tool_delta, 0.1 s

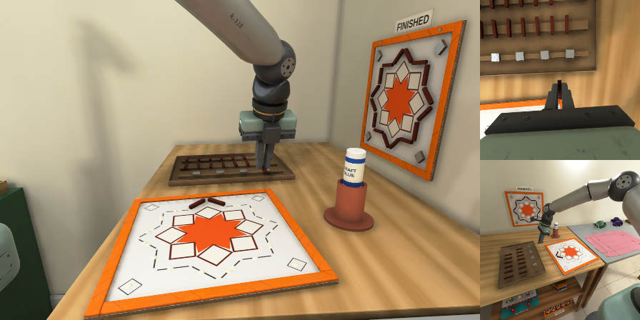R 51 185 590, -5 95 31, 98 -1 17, 7. Base. Camera 1024, 0 29 96, 100 1 0

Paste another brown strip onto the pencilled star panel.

R456480488501500500499 B500500500
